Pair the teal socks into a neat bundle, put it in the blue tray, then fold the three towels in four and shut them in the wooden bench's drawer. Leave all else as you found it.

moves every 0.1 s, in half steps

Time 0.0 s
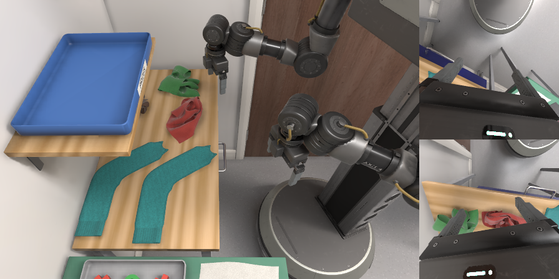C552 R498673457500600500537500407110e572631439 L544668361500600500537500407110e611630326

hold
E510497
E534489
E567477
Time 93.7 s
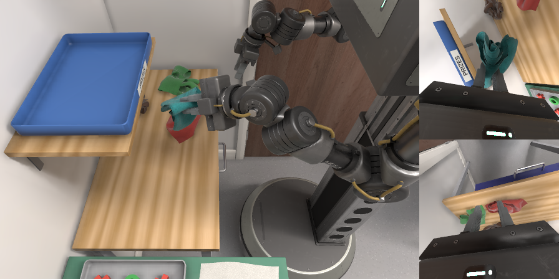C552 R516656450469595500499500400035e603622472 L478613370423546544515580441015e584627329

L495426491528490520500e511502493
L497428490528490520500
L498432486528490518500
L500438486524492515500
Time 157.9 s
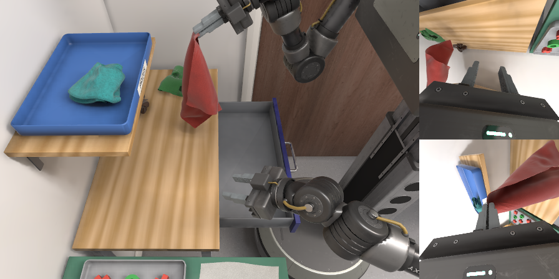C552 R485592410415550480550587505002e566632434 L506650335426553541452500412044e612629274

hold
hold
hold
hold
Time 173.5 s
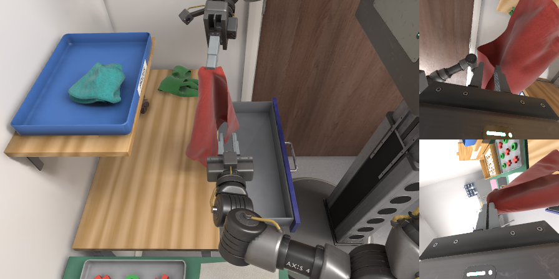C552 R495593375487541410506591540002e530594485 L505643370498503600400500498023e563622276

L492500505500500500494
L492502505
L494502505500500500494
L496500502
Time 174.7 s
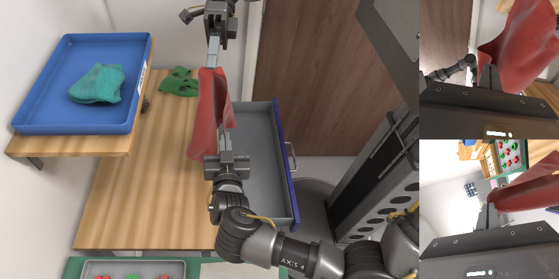C552 R495593375487541410506591540002e530594485 L503643371498503600400500498002e561622277

L500500500
hold
hold
hold
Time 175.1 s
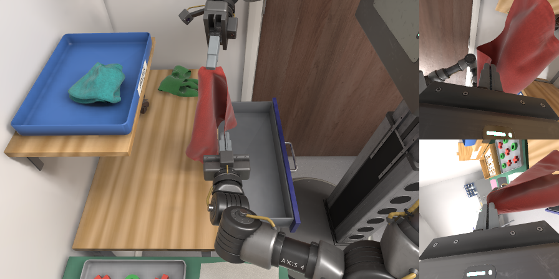C552 R495593375487541410506591540002e530594485 L503643371498503600400500498002e561622277

hold
hold
hold
R502502502500506500500 L502498496495498507500
R506506503502512498500 L505498491487496513500
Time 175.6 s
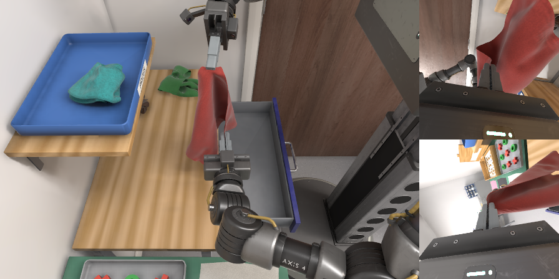C552 R495593375484541410507591540002e530594485 L503643370497506600400497497002e561622276

R513512505502516498500 L508498485482496518500
R517518506502516500500 L510498481480496520500
R521524510502518500500 L511498475478496523500
R522528514504520498500 L513498472479494524500
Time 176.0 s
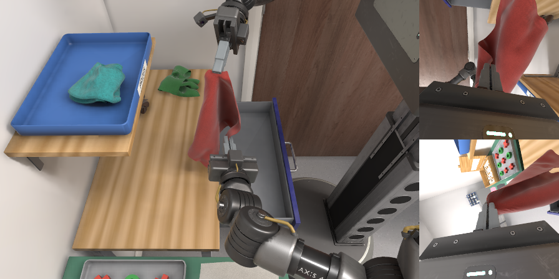C552 R499598377473542413513591540002e534598487 L505642365491520598402481495002e565620270

R524532515504522498500 L515498468477494527500
R526534515504524498500 L516496466475494527500
R528536515504524498500 L514496466475494529500
R526536515504524498500 L515496468475494529500
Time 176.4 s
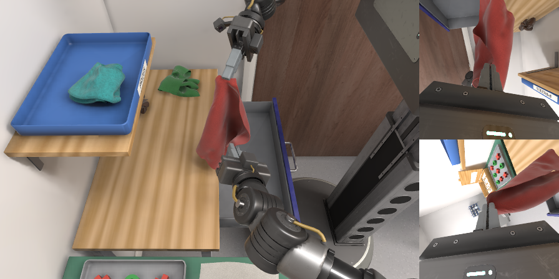C552 R504605380460545420522589540002e540604489 L508642359481535592408460496002e572617261

R522538518504522498500 L515498470475494527500
R520538518504522498500 L511496473475494527500
R518536518504520498500 L508496477477494527500
R514532517504520498500 L506496483477494525500
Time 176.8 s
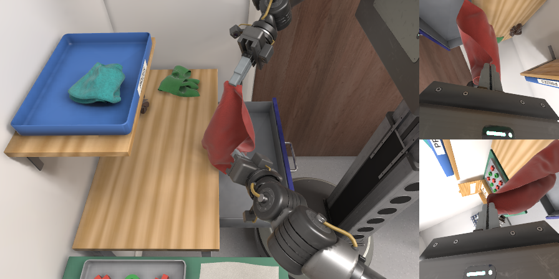C552 R508613384449548429529588538002e548611489 L511641353469546583418443501002e578614255

R510532519502518498500 L504498485478494523500
R508532519502514498500 L503498490480494520500
R506532521502512500500 L503496492482494520500
R507534523502512500500 L503496492482496520500
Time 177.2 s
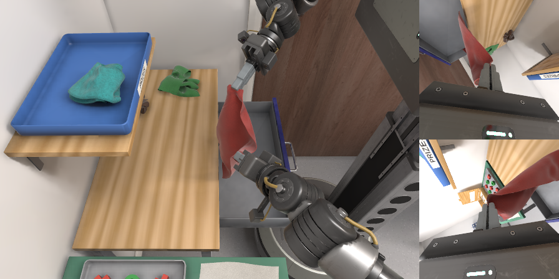C552 R510619388443549434534587536002e558618489 L511641351460551576426433506002e581614253

R507534525502514498500 L503496492482496520500
R507536525502514498500 L503496492480496520500
R507536525502512500500 L501494494482494520500
R505536528502512500500 L501496494482494520500
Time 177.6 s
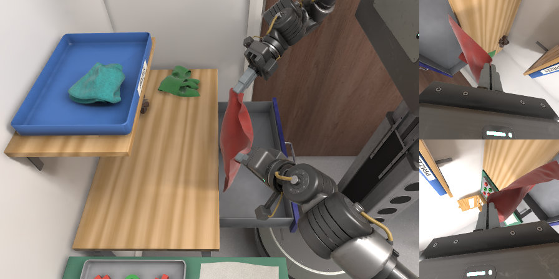C552 R511627394437551441538586534002e575627487 L512640349448555566437423514002e585615254

R505534528502514500500 L501496494482496520500
R505532526502514500500 L504496496482496520500
R505530524502512500500 L502496496484496518500
R504526520500510500500 L501496494484496518500
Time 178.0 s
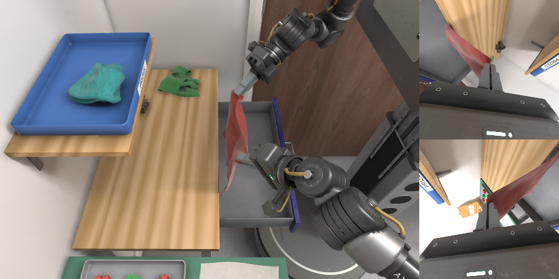C552 R512634399433552448541585532002e594633481 L512639348439555557448418523002e591619257

R502522518500510500500 L500496496486496516500
R502518516502510498500 L500496498487496513500
R501512512502508498500 L500498500489496513500
R501508506500506500500 L500500498489496511500
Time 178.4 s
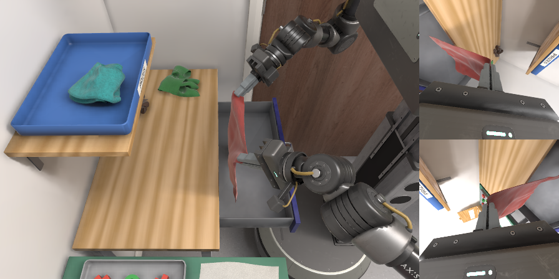C552 R513638402430553452544585530002e604636476 L512638347432553551455415529002e598624262

R500504504500504500500 L500500500493498507500
L500498500
hold
hold
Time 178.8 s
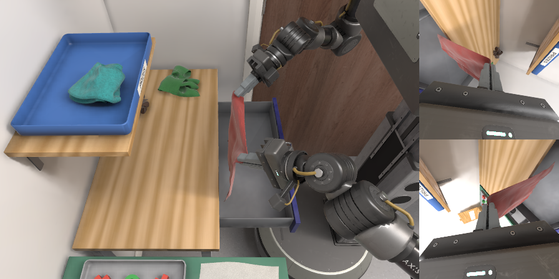C552 R513638402429553453544585529002e607636474 L512638347431553549457415531002e601625265

hold
hold
hold
hold
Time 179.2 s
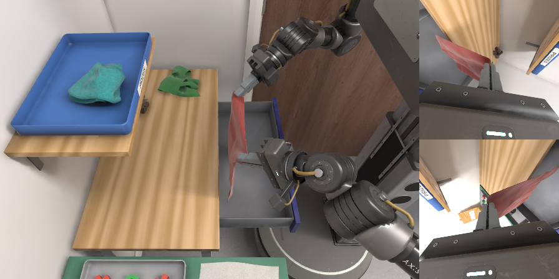C552 R513638402429553453544585529002e607636474 L512638347431553549457415531002e601625265

hold
hold
hold
hold
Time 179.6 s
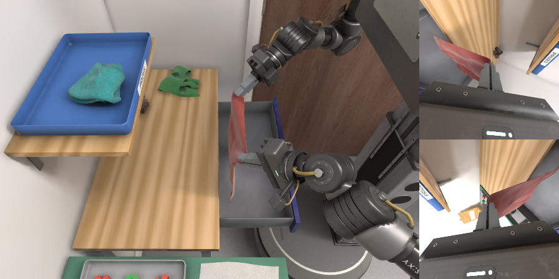C552 R513638402429553453544585529002e607636474 L512638347431553549457415531002e601625265

R496506500500502500500 L496504500
R490512499502504498500 L490510499500496500500
R482518500502506498500 L482518500500494498500
R474524501502506498500 L474526499498494498500
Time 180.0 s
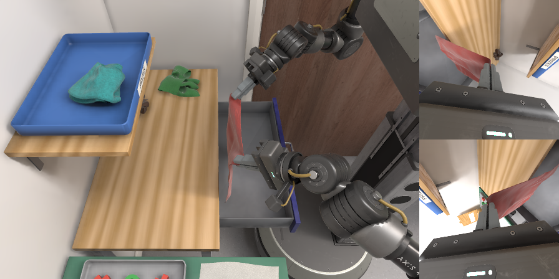C552 R511640402429554455546584529002e608637470 L510640347430554548456416530002e601627268

R468534502502506498500 L468532500498494498500e498520534
R462538502502506498500 L464538500498492498500e496522541
R458540503502508496500 L460542500498492496500e492520539
R458542501502508496500 L458542499498492496500
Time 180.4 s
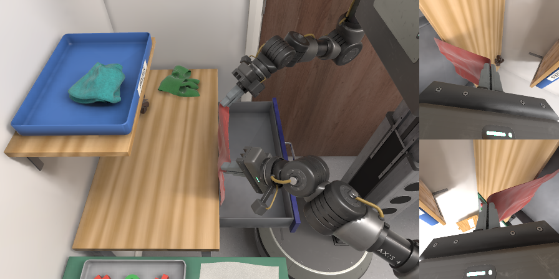C552 R503648402428556459548583527002e606639464 L502648347429556543452417529002e600631275

R460542500502506498500 L458540499498492498500
R460540500502506498500 L458540499498494498500
R460538500502508498500 L458538501498494498500
R458540503502508498500 L458538499498492498500
